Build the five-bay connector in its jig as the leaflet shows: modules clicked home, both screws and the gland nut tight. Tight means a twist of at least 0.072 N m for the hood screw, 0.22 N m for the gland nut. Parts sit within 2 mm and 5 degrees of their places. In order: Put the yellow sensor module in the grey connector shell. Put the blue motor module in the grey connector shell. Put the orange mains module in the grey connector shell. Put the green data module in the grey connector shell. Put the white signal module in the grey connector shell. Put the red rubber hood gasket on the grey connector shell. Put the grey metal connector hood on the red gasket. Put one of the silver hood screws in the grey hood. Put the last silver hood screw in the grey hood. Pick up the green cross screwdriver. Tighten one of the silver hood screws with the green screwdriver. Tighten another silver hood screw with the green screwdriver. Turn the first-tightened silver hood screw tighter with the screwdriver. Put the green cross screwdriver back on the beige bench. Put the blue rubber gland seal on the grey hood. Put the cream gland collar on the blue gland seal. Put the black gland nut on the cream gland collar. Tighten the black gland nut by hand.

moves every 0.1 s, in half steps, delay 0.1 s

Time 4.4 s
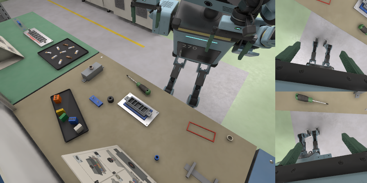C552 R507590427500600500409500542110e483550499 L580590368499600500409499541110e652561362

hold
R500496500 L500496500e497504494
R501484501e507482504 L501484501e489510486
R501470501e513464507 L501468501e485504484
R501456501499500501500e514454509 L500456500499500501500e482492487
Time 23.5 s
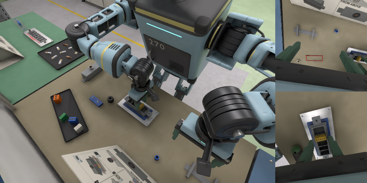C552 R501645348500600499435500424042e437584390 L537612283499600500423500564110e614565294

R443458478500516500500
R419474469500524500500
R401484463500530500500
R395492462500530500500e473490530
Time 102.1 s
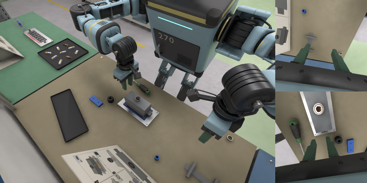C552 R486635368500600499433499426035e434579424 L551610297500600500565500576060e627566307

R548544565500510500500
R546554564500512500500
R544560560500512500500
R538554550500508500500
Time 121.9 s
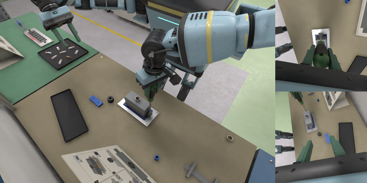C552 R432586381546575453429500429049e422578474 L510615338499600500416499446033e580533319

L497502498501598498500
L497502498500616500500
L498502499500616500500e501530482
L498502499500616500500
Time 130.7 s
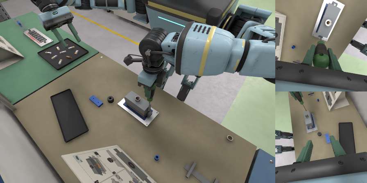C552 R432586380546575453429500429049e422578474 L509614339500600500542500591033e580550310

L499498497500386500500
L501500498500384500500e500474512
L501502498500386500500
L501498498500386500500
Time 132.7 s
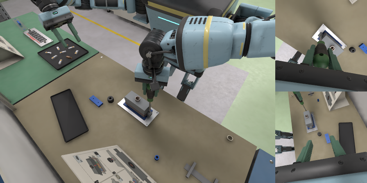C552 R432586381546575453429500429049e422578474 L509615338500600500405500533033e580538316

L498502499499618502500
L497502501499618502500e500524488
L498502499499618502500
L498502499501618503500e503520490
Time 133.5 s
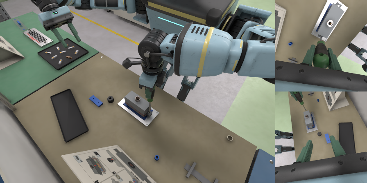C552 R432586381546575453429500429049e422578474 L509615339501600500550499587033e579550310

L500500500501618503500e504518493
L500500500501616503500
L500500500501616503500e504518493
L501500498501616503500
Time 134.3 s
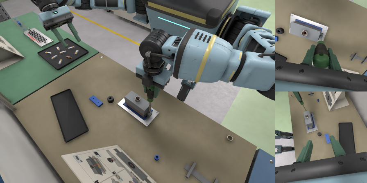C552 R432586381546575453429499429049e422578474 L510615339501600500575500434033e580558308

L501496498
L498490499499498502500
L497492501500444500500e500482504
L498498503500404500500e499478506
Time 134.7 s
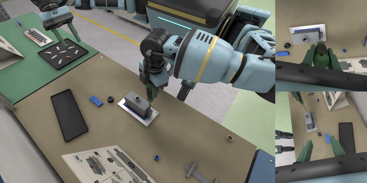C552 R432586380546575453429500429049e422578474 L510614339500600500556500417033e580560307

L499500502500388500500
L499498502500386500500e500484504
L499500502500386500500
L497498501500386500500e498476508
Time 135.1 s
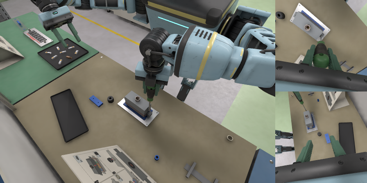C552 R432586380546575453429500429049e422578474 L510614339500600500599500485033e580556308

L497500501500386500500
L498498499500386500500
L498500499500386500500e500480507
L499500497500386500500
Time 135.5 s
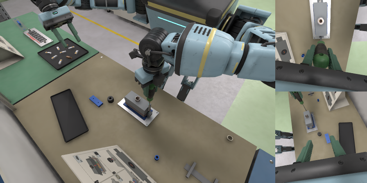C552 R432586381546575453429500429049e422578474 L509614339500600500576500565033e580552309

L498500499500386500500e497472512
L498500499500384500500
L499498497498384499500
L501498498500386500500e501478510
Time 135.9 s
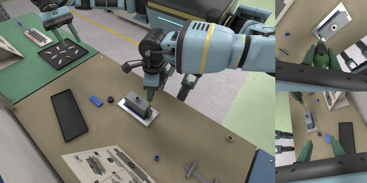C552 R432586381546575453429500429049e422579474 L509614339500600500499500600033e580546312

L501500498500386500500
L501500498500386500500e499474513
L501500498500386500500
L503498499500386500500e500470516
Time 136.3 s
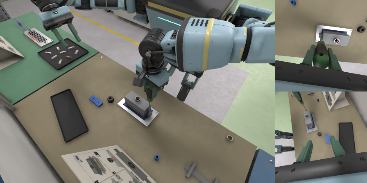C552 R432586381546575453429499429049e422578474 L509614338500600500424500565033e580541314

L504500500500386500500
L503498499498386499500e497468521
L502502501498386499500
L500500500499392502500
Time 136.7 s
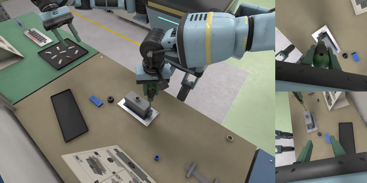C552 R432586380546575453429500429049e422578474 L510614338500600500401500484033e580535318

L502504501499434502500
L502508501500476500500
L500506500
hold
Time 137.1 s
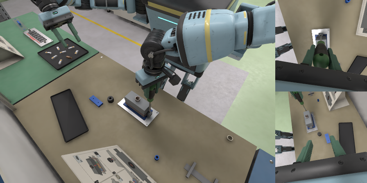C552 R432586381546575453429500429049e422578474 L510615338500600500416500446033e579532320

hold
L498502499500550500500
L497502498500598500500
L497502498500616500500
L497502498502618501500e502532480
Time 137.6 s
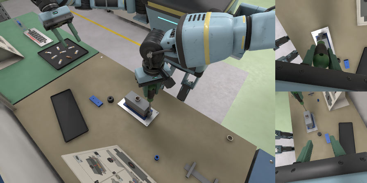C552 R432586381546575453429500429049e422578474 L509615338500600500402500479033e579536317

L497502498502618501500
L497502498499618502500e501524487
L497502501499618502500
L497502501501618503500
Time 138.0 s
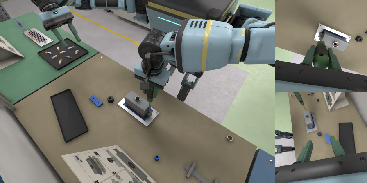C552 R432586381546575453429499429049e422578474 L509615338501600501421500562033e580542314

L498500499501616503500e503526488
L498500499501616503500
L497500501501618503500e500518493
L497500501499618502500
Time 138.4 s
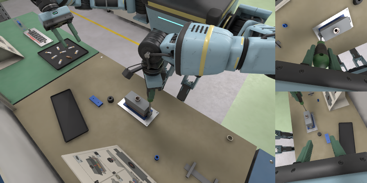C552 R432586381546575453429500429049e422578474 L509615339501600501498499600033e580548311

L499500502500616504500e502520492
L500500500501616503500
L500500500501618503500e504516493
L500500500501616503500
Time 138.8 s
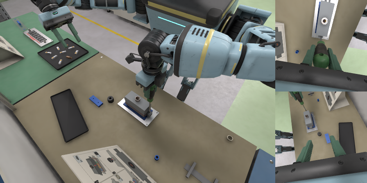C552 R432586381546575453429500429049e422578474 L509615339501600500576499565033e579552309

L500500500501616503500
L500500500501616503500e504518493
L501500498501616503500
L501500498501618503500e505512496
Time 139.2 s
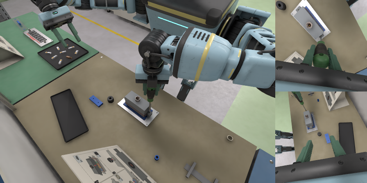C552 R432586381546575453429500429049e422579474 L510615339501600500599499483033e580556308

L499500497501618503500
L499500497502606501500
L498500499500556500500
L500496500499508502500
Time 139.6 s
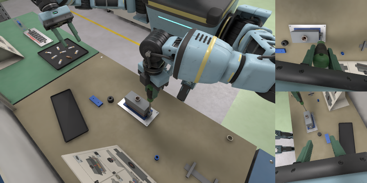C552 R432586381546575453429499429049e422578474 L510615339501600500552500415033e580560307

L500492500499492502500
L500490500
L500492500500498500500
hold
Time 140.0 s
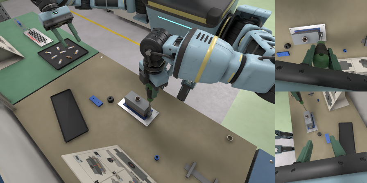C552 R432586381546575453429500429049e422578474 L510614339500600500550500413033e580560307

hold
hold
L500486500
L500468500e499478506
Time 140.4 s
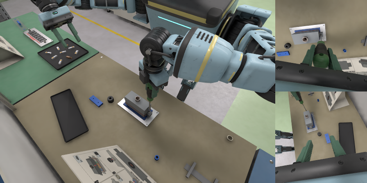C552 R432586381546575453429500429049e422578474 L510613339500600500550500414033e580559307

L500444500e505466507
L501428503500496500500e501464510
L497428505500480500500e495464513
L493446508501458498500e491466516
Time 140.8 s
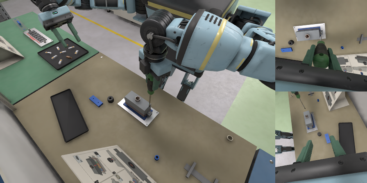C552 R432586381546575453429500429049e422578474 L510600339500600500553500415033e581553309

L486466513500430500500e485468517
L479486516500408500500e480472518
L477494519500396500500e481468521
L476490521499392502500e482466522
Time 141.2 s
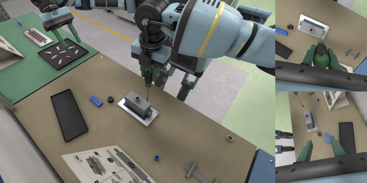C552 R432586380546575453429500429049e422579474 L506594342500600500591500458033e578547312

L479496520500392500500e480470523
L479498520500392500500e480472523
L477500519500390500500e480470526
L477502519500390500500e479470527
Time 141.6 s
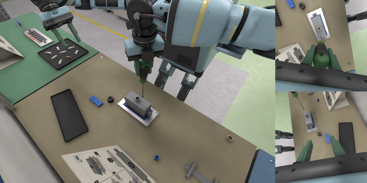C552 R432586380546575453429500429049e422578474 L501593346500600500593500537033e574540317

L477504519500392500500e478472529
L477500519500392500500e480470530
L479502520500392500500e479472532
L479502520498390499500e480470535
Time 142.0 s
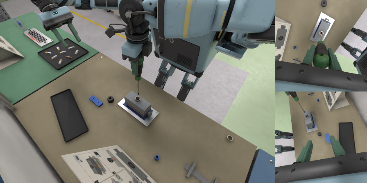C552 R432586381546575453429500429049e422578474 L496594350500600500536500593033e569533323

L479506520500390500500e479472536
L476502521499392502500e481470540
L477506519500392500500e479474541
L479506520500392500500e480474542
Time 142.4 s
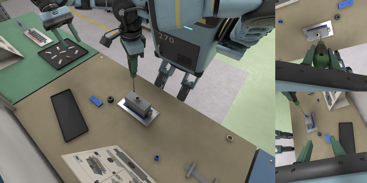C552 R432586381546575453429500429049e422578474 L491595354500600500456500590033e564527331

L480508518499390502500e481474544
L480510518498390499500e479476548
L480510518498396499500
L479508516500400500500e479494527
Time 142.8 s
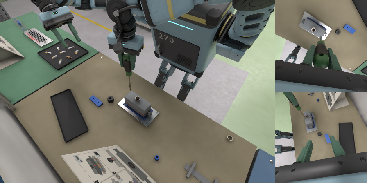C552 R432586381546575453429500429049e422578474 L486597358500600500404500529033e560522341

L482516515500408500500e478516501
L486526513499420502500e478532482
L490542508499444502500e480542470
L495552504500472500500e480546467
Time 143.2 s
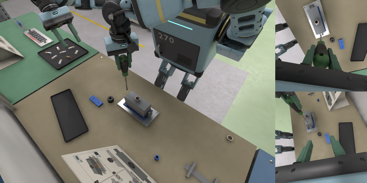C552 R432586381546575453429500429049e422578474 L483602361500600500406500466033e555524343

L499548502500490500500e485536475
L500538500
L500520500
hold
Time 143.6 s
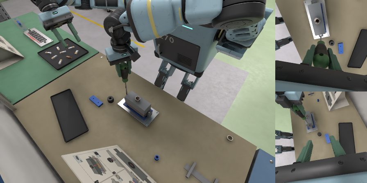C552 R432586380546575453429499429049e422578474 L482611361500600500409500458033e552531337

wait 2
L499502502
L498506503
L499510502
L501510498
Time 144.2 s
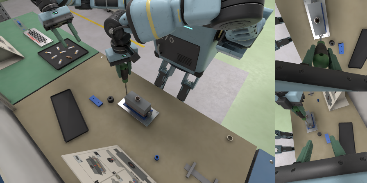C552 R432586381546575453429500429049e422578474 L482612362500600500409500458033e551532338

L502510497
L502510497
L501510498
L501512498
